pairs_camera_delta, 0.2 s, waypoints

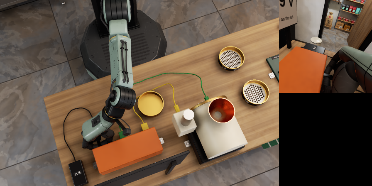R -150 203 1171, 9 64 77, -98 21 -6, 0, tips 19 42 127, 25 68 130, 8 53 77, -13 50 69. Base. Camera 1187, -2 -34 -94

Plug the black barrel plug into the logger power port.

position x=+0 y=+0 z=+0 rotation rx=+0.2 ry=+0.0 rz=-0.2 thumb thumb_x=+0 thumb_y=-1 thumb_z=+0 index index_x=+0 index_y=+1 index_z=+0 middle middle_x=+0 middle_y=-1 middle_z=+1 ring ring_x=+0 ring_y=-1 ring_z=+2 | base forward=+0 left=+0 turn_left=+0.0
